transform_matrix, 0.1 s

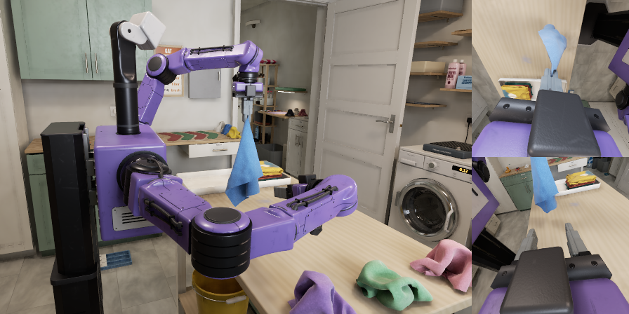R 457 -215 1045, -3 96 -28, 100 3 0, 58. L 443 60 1214, 0 1 -100, -99 14 0, 2. Base. Camera -8 -959 1357, 37 90 -24, 93 -37 2
right matrix: -0.008 0.999 -0.033 0.457 0.277 0.034 0.960 -0.215 0.961 -0.001 -0.277 1.045; gripper: 0.058
left matrix: -0.135 -0.991 0.000 0.443 -0.991 0.135 0.005 0.060 -0.005 0.001 -1.000 1.214; gripper: 0.002
base: 0.000 0.000 0.000

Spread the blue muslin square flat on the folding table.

right matrix: -0.008 0.999 -0.033 0.456 0.279 0.034 0.960 -0.206 0.960 -0.002 -0.279 1.048
left matrix: -0.322 -0.947 0.001 0.450 -0.947 0.322 0.006 0.061 -0.005 0.001 -1.000 1.216; gripper: 0.000
